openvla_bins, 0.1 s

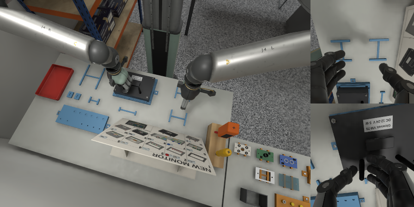R -167 -91 782, 2 34 94, 95 30 -13, 19, tips 0 -19 145, 23 17 147, 0 17 146, -23 16 147. L 142 -22 709, 2 34 94, -36 88 -31, 69, tips 0 44 145, 23 -43 147, 0 -43 147, -23 -43 147. Base. Camera 789, -2 -35 -94

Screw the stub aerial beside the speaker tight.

128 128 128 128 128 128 38 128 128 128 128 128 128 128 128 128 128 128 128 128 128 128 128 128 128 140 128 128 128 128 128 128 128 128 128 128 128 128 128 128 128
